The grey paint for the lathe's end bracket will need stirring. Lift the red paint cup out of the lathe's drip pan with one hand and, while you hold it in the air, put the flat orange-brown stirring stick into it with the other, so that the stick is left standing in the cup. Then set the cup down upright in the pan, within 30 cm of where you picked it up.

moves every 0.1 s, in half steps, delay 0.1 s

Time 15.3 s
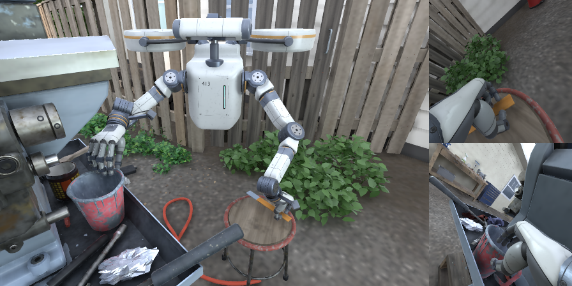C529 R428599384499586450498450414033t515522625i521569626m504570625r488571622l473571609e404601485 L569676417499600495421496438011t518472607i518436608m506456564r490459557l479459552e582604458

R500520500t500505500i500494500m500495500r500494500l500495500 L478410466474520508500e535468500
R500510500t500505500i500494500m500495500r500494500l500496500 L476406463474520510500e531468499
Rt500505500i500494500m500495500r500494500l500501500 L476408463474520510500r499499499e525468498
Rt500505500i500494500m500495500r500494500l500501500 L476408463472520507500e521470498
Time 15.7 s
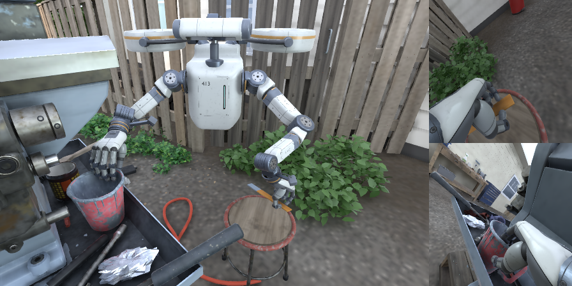C529 R428602384499586450498450414019t515528625i521561626m504563625r488563622l473566609e404603486 L562653408489596475413478455012t518472607i518436608m506455563r490458556l478458551e589597458

Rt500505500i500493500m500495500r500494500 L476410465472520507500e519470497
Rt500505500i500499499m500495500r500494500 L476408465472520509500
Rt500506500m500495500r500494500 L473410467472520509500
Rt500506500m500495500r500494500 L471408468472522507500
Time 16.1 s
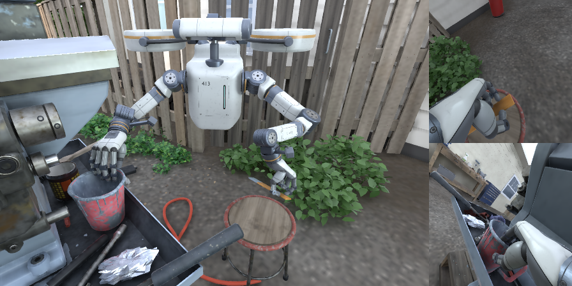C529 R428603384499586450498450414010t515533625i521558626m504558625r488556622l473567609e404603486 L557635401479589459410466472012t518472607i518436608m506455563r490458556l478458551e593591457

Rt500506500m500495500 L470406472472522507500
Rt500506500m500495500r500499499 L470408476472520509500
Rt500506498i500497499m500499499r500497499 L467408480472520509500e509472495
Rt501518492i499490496m500496497r501496498 L464408483472522509500
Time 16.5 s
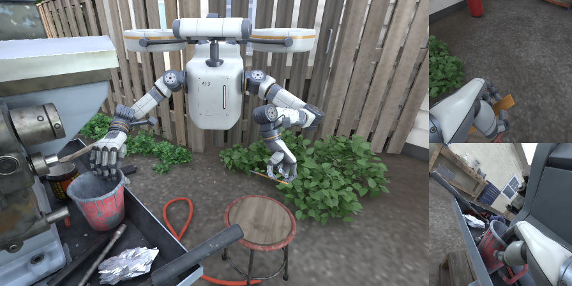C529 R428603384499586450498450414003t516539625i521560625m504553626r487554622l472567609e404603486 L549612394465576445410456497012t518472607i518436608m506455563r490458556l478458551e594586456

Rt503529485i499484493m501493495r501494498l500499500 L464406487472522509500
Rt503531483i499482493m501492495r501494497 L461408489472522509500
R498488500t502527487i500485494m501493496 L459410491472520509500
R498470500t500519492i500488496m500494498r501495498l500499500 L458410495470520509500
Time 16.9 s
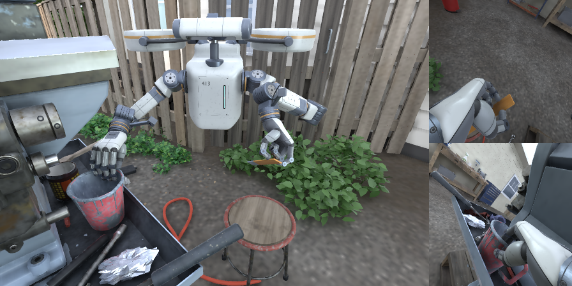C529 R428603384499587450498450413000t517542623i520558625m505553624r488553622l472567609e404602486 L541594392452562438414452518012t518472607i518436608m506455563r490458556l478458551e594581454

R500452500t500521490i499487495m500494497 L458410499472520509500e500478490
R502436500t501525488i499485494 L455408500472522509500t499495497
R500432502t501528486i499483493m500493496l501498500 L455410504472522509500
R502434502t501529485i500482493m500492496r500495497 L454412506470520509500
